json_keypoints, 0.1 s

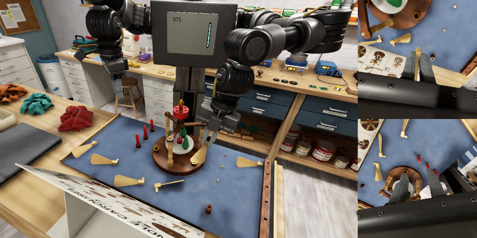R 461 -223 289, 0 1 -100, -80 -60 0, 36. L 573 91 203, 8 -20 -98, 29 94 -17, 10. Camera 990 40 587, -80 -8 -59, -12 99 3
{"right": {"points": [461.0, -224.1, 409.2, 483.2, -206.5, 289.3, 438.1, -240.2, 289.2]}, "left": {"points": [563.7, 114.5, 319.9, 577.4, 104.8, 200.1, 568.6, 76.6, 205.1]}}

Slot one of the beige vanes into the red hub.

{"right": {"points": [461.2, -234.9, 400.9, 483.6, -217.8, 280.9, 438.4, -251.5, 280.9]}, "left": {"points": [536.1, 66.6, 357.9, 545.8, 60.7, 238.0, 536.4, 43.1, 239.8]}}
